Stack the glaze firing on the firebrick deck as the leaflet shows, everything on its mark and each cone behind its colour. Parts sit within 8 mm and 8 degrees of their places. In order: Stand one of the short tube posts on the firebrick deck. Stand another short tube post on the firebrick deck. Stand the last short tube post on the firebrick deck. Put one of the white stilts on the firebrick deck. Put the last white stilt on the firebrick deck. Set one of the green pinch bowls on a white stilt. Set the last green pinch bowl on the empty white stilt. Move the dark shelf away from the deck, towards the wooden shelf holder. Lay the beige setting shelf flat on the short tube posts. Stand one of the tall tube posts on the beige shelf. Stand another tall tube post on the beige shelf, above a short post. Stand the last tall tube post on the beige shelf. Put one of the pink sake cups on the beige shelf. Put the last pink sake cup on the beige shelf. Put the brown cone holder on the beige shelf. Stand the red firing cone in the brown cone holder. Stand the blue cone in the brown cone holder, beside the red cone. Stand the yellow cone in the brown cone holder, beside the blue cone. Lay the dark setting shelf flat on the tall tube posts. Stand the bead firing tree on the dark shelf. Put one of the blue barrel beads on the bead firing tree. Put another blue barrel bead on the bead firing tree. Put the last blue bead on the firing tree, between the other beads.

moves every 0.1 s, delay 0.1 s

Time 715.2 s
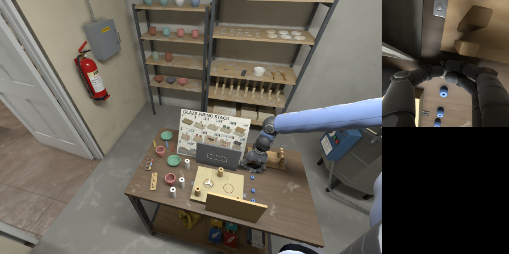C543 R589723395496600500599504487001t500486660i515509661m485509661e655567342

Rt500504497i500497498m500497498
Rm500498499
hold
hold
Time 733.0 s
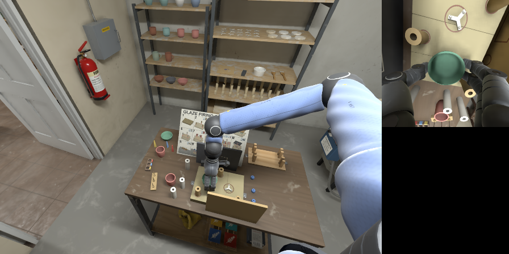C543 R523704368500600499490499400068t500454676i515545678m485545678e618572370

R499501499
hold
R499501499
R500501498
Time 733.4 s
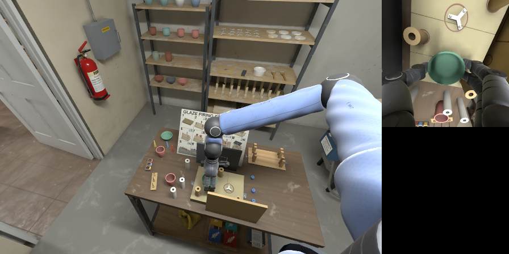C543 R523705368500600499490499400068t500454676i515545678m485545678e618572370

R500501498
R499498499
R499498499
hold
hold
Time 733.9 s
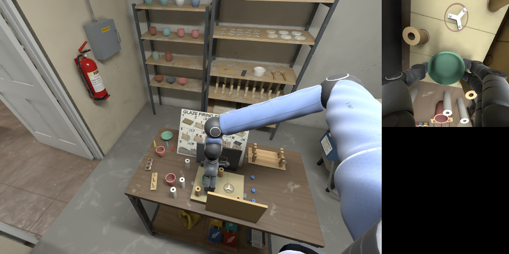C543 R523706367500600499490499400068t500454676i515545678m485544678e618573370

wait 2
Rt500515498i500488498m500488498
Rt500504500i500496500m500496500
Rt500499500i500501500m500501500
Rt500498500i500502500m500502500
Rt500497500i500504500m500503500
Rt500496500i500504500m500504500
Rt500493500i500507500m500507500
Rt500495500i500505500
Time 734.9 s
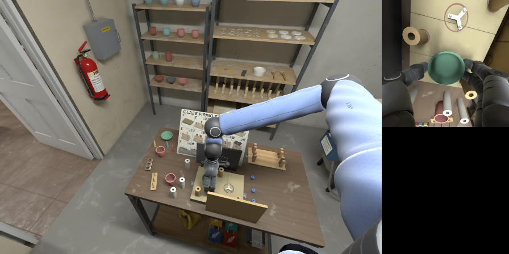C543 R523706367500600499490499400077t500449677i515549678m485548678e618573370

hold
hold
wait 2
R500489499t500497500i500503500m500503500
R498478500
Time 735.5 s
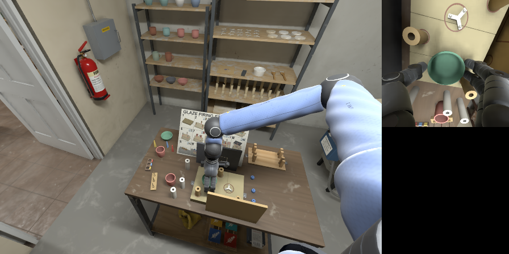C543 R523705367500600499490499400085t500445677i515553678m485553678e618573370

R489472506500502500500t500497500i500503500
R479473513500503499500
R467480521500504499500
R457489525500505499500e461495519
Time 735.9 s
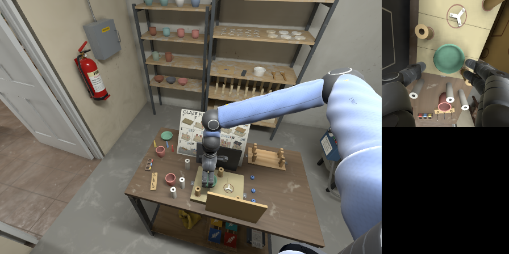C543 R519696371500600500488500401091t500442677i515556678m485556678e615568372

R454495528500506500500e458498518
R454497530501506500500
R459498531501506500500
R461498534501506500500
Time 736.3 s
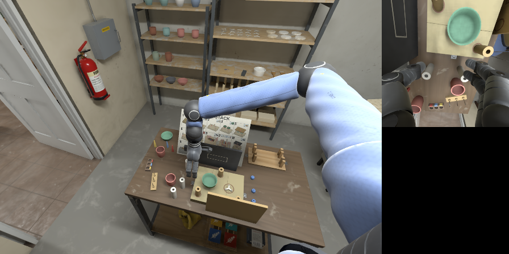C543 R501693383501600499480499402091t500442677i515556678m485556678e598567379

R464498537501506500500
R464499539501506500500e462501509
R465499540501507501500e462501508
R465498541501507501500
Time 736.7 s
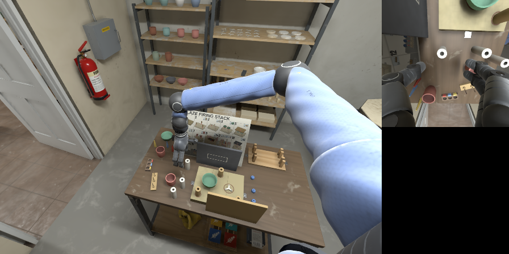C543 R485693399501600499471499404091t500442677i515556678m485556678e581568383

R467499540501507500500
R468500541501507500500
R471502543501507500500
R476503545501507500500
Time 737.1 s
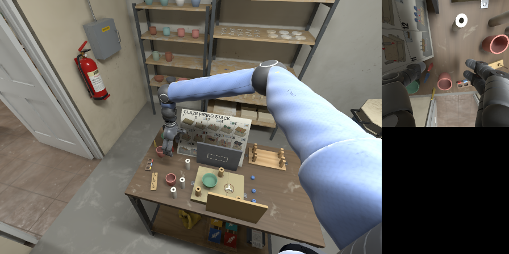C543 R471693418501600499461499408091t500442677i515556678m485556678e564569386

R480505547502507501500e460506500
R484506547502507501500
R486508548502507500500
R488510547501508500500
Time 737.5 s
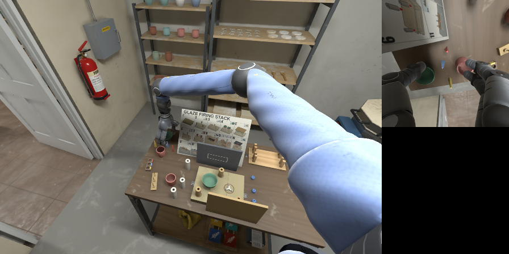C543 R462696439500600498452499413091t500442677i515556678m485556678e546571385

R489513542501507500500
R491515535502506500500
R494517521
R499516510
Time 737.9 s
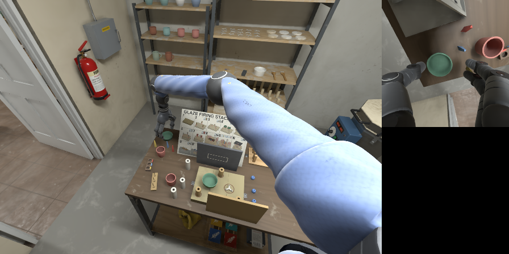C543 R457701458499600498443498418091t500442677i515556678m485556678e524578381

R501509503502501499500
R501503499
hold
hold
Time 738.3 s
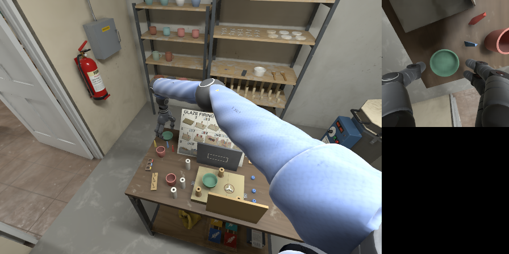C543 R457706461500600499442499419091t500442677i515556678m485556678e517582379

hold
hold
hold
R500499496
hold
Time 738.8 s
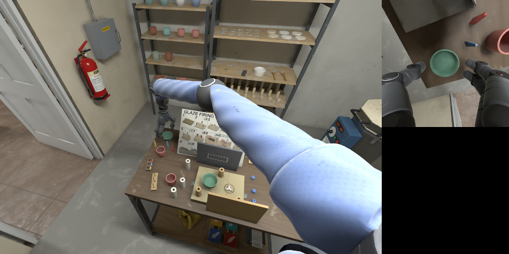C543 R457706461500600500442500419091t500442677i515556678m485556678e517582379

hold
hold
R500505499
R500513501
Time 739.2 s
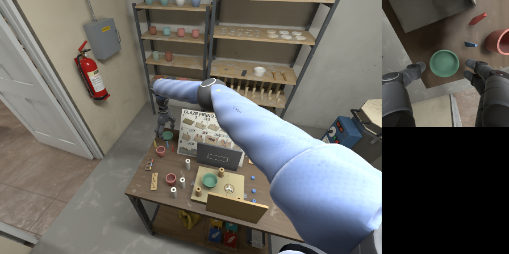C543 R457707461500600500442500419091t500442677i515556678m485556678e517582379

R500517500500499500500
R499515499
R500512498501500500500
R500508497
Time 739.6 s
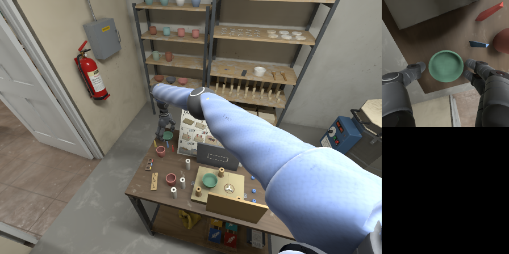C543 R456714462500600499443499418091t500442677i515556678m485556678e509588375

hold
hold
hold
hold
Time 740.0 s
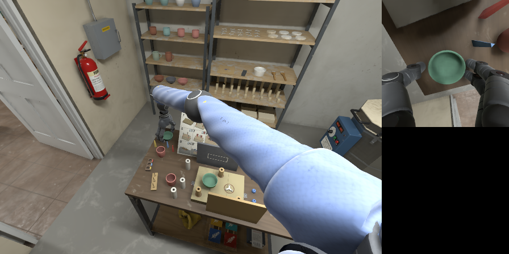C543 R456716463500600500442500418091t500442677i515556678m485556678e507590373

hold
hold
R502498493
R503498493
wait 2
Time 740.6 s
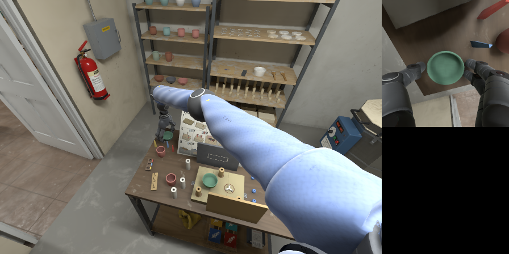C543 R457716462500600500442500418091t500442677i515556678m485556678e510590374

hold
Rt500505500i500495500m500495500
hold
Rt500505500m500495500
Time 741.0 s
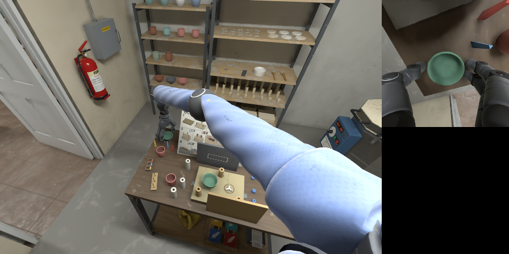C543 R457716462500600500442500418090t500443677i515556678m485556678e510590374

Rt500505500i500495500m500495500
Rt500505500i500495500m500495500
Rt500505500i500495500m500495500
Rt500505500i500495500m500495500
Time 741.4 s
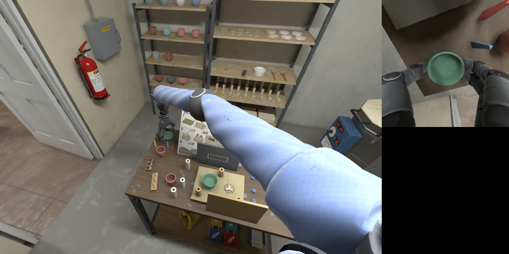C543 R457716462500600500442500418077t500449677i515549678m485549678e510590374

Rt500505500i500495500m500495500
Rt500500499i500495500m500499500
Rt500501500i500499500m500499500
Rt500509499i500494499m500493499
Rt500518497i500489498m500488498
Rt500522496i500485497m500484497
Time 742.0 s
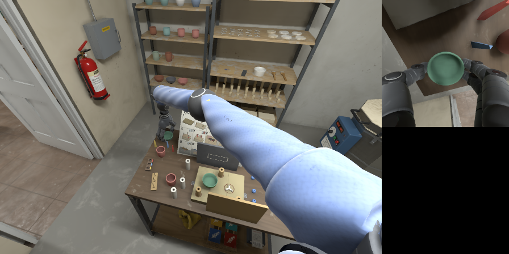C543 R457716462500600500442500418069t500453677i515545678m485545678e510590374

hold
Rt500521496i500484497m500483497
hold
hold
Rm500483498
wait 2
R501497496
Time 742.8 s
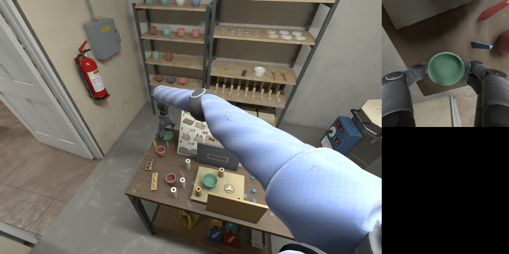C543 R457716462500600500442500418067t500454676i515544678m485545678e510590374

hold
hold
R500497496
R500491497
R501484496
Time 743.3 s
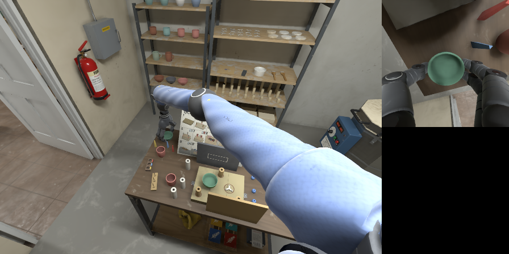C543 R457716462500600500442500418067t500454676i515544678m485545678e510589375

R503474491
R504468483
R507467473499499500500
R509469464499498500500
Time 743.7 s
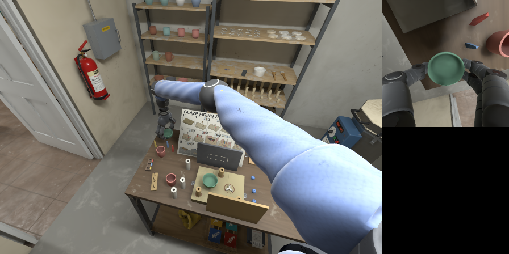C543 R458707459500600501442501418067t500454676i515544678m485545678e523582380

R511474458500498500500e547484510
R514478453500498500500e545483508
R516483451499497500500e540478505
R518485451498497500500e535479503
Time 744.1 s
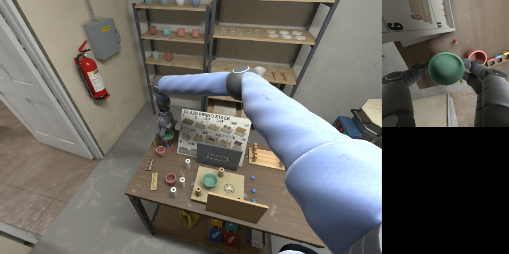C543 R462696442500600502444502417067t500454676i515544678m485545678e547572385

R522487451498498499500e537486500
R525490453499498499500e539494498
R527491454499498500500e539497497
R528491455498498500500e537496496
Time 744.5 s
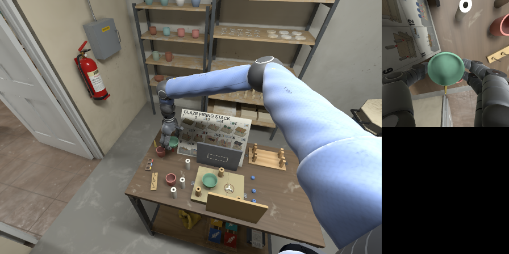C543 R472691421500600502447502415067t500454676i515544678m485545678e564565386

R529491455498498499500
R529491455499498499500
R530492456499498500500
R532494458499498500500
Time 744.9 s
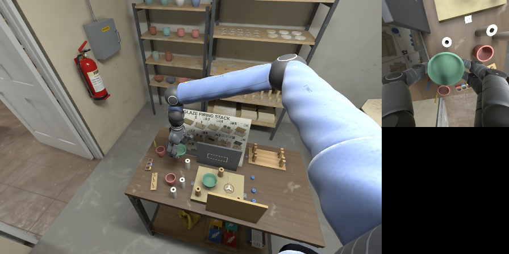C543 R484687402500600502450502413067t500454676i515544678m485545678e581563384

R536497461498498499500e537498490
R540499464498498499500e539498488
R543502469e543501485
R546505472499499500500e548503481
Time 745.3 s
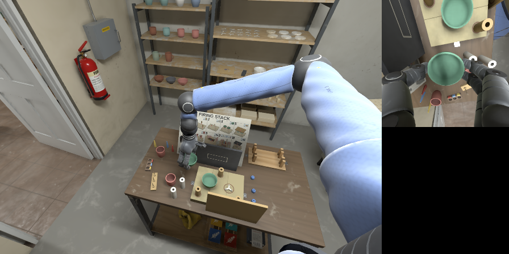C543 R499686386500600501453501412067t500454676i515544678m485545678e597562380

R547505475499498500500e548503479
R548505475e547503477
R548506475499499500500e547503474
R546506476499499500500
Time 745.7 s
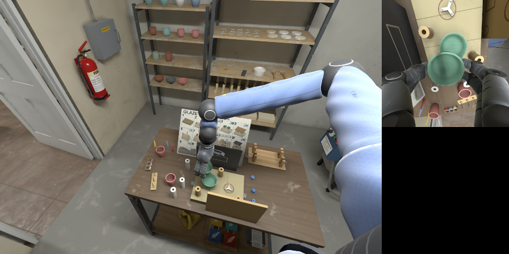C543 R519689374500600501454500411067t500454676i515544678m485545678e617563371

R546507475499499500500
R546508476499499500500
R542511478499499500500
R535515482499499500500
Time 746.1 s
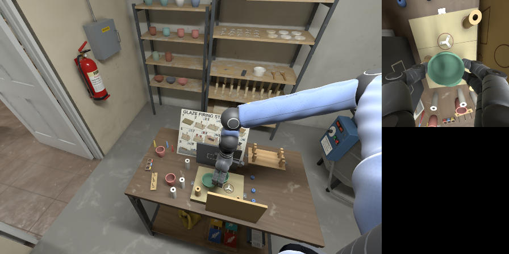C543 R539692364499600500456499410067t500454676i515544678m485545678e637564359

R522517488
R510517493
R502511497
hold
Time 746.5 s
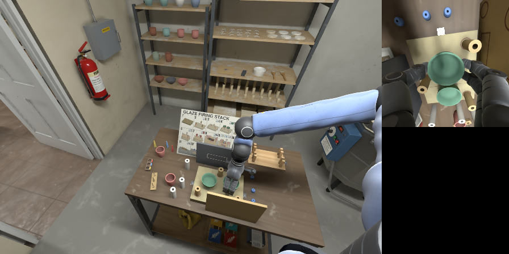C543 R549700360499600499457498410067t500454676i515544678m485545678e645568351

hold
R500498498
hold
hold
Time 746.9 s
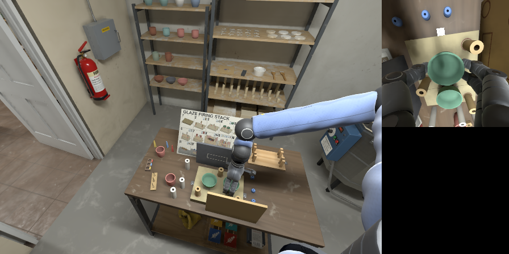C543 R550701359499600499456498410067t500454676i515544678m485545678e646568351

R498499500
R497499501
R497499501
hold
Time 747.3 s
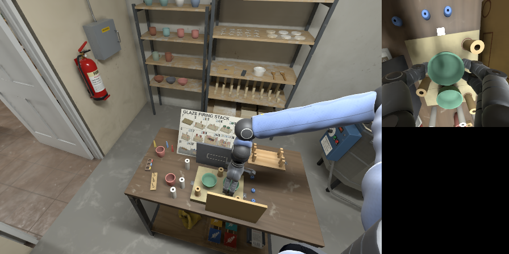C543 R550701360499600499456498410067t500454676i515544678m485545678e645569351

hold
hold
R499500499501499500500
R499502499
R498504499
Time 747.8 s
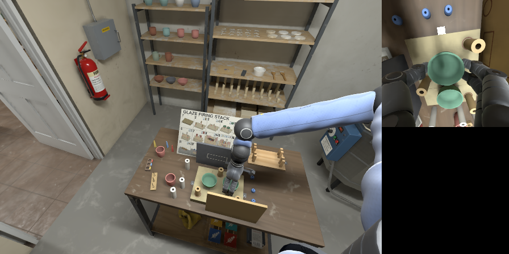C543 R549702360499600499457499410067t500454676i515544678m485545678e645569351

R498504499
R499503499501500500500
R500502499
R499501498
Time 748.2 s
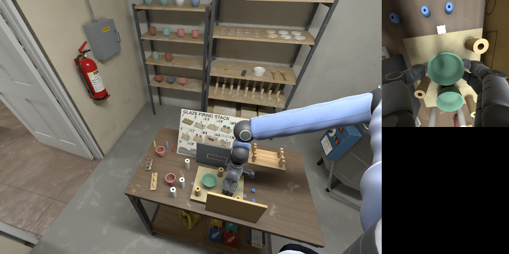C543 R549704360499600500457499410067t500454676i515544678m485545678e645570351

R499501498
R499501499
R499501499
R499501499
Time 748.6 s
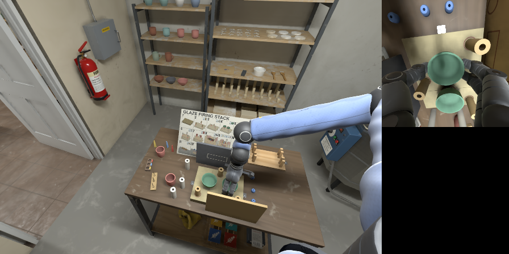C543 R549705360499600500457500410067t500454676i515544678m485545678e644571351

hold
R499498499
hold
hold
R500498498
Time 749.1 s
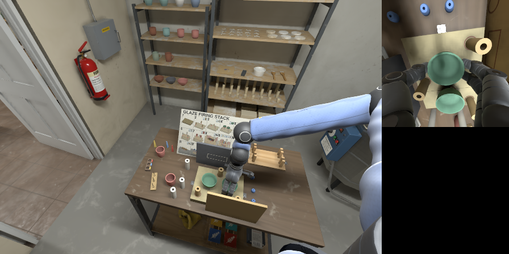C543 R549706360499600500457499410067t500454676i515544678m485545678e644571352

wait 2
R499499499t500516497i500488498m500487498
Rt500505500i500496500m500496500
Rt500499500i500501500m500501500
Rt500498500i500502500m500502500
Rt500497500i500503500m500503500
Rt500496500i500504500m500504500
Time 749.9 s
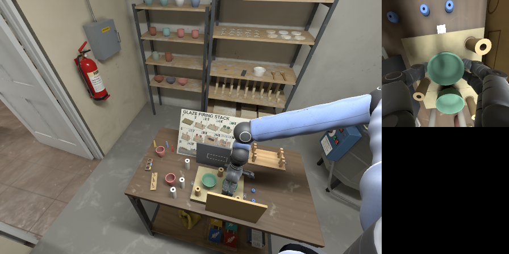C543 R549706360499600500457499410072t500452676i515546678m485547678e644571351

Rt500493500i500508500m500507500
hold
Ri500504500m500504500
Rt500499500
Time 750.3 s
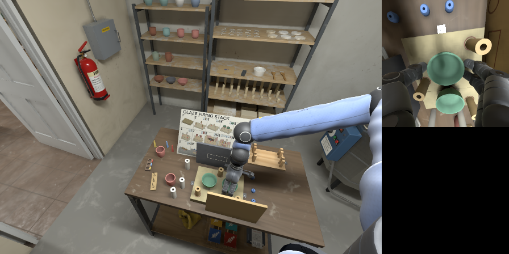C543 R549706360499600500457500410085t500445676i515553678m485553678e644571351

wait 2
R500489499
R499479500
R497470504500499500500
R494464509
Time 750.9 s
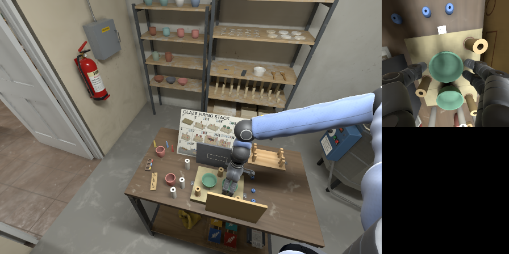C543 R549702360499600500457500410085t500445676i515553678m485553678e646569351

R490460517500498499500e497480506
R488459523500496499500e493477509
R486459527500495499500
R485460529500496499500
